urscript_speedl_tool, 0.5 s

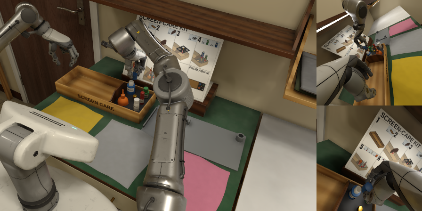R -53 645 951, 0 100 -1, 55 1 84, 21, tips 16 32 134, 25 69 135, 7 69 135, -11 46 60. L -349 610 948, 0 100 -1, -99 0 -12, 35, tips 14 -25 134, 25 -76 135, 7 -76 135, -11 -43 71. Base. Camera 800, 6 65 76, 100 -9 0

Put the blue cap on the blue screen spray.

speedl(in_tool([0.023, 0.002, 0.032, 0.00, 0.00, 0.00]), a=5) # right
rq_move(241) # right
set_thumb([0.000, 0.000, 0.000]) # right
set_index([0.000, 0.000, 0.000]) # right
set_middle([0.000, -0.002, 0.000]) # right
set_ring([0.000, 0.000, 0.000]) # right
speedl(in_tool([0.000, 0.000, 0.000, 0.00, 0.00, 0.00]), a=5) # left
rq_move(169) # left
set_thumb([0.000, 0.000, 0.000]) # left
set_index([0.000, 0.000, 0.000]) # left
set_middle([0.000, 0.000, 0.000]) # left
set_ring([0.000, 0.000, 0.000]) # left
set_base([0.000, 0.000, 0.000])
